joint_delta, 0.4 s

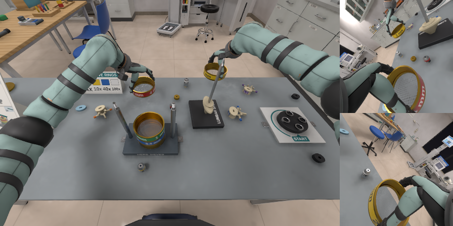R joints 97 50 -72 57 99 -64 33, 754 -211 122, 0 0 -100, 97 26 0, 81, tips 13 -16 100, 18 94 101, 4 93 104. L joints 74 40 -31 81 92 -91 24, 659 115 112, 0 0 -100, -71 71 0, 81, tips 13 17 100, 18 -95 101, 3 -92 104. Torso joints 136. Base. Head 0 36. Camera 224 0 474, 62 0 -79, 0 -100 0

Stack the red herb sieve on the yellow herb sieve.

R581516488609516403652500t498511503i500489504m500491502 L583523502484581426549500t498487503i500512503m500507501 B500500500
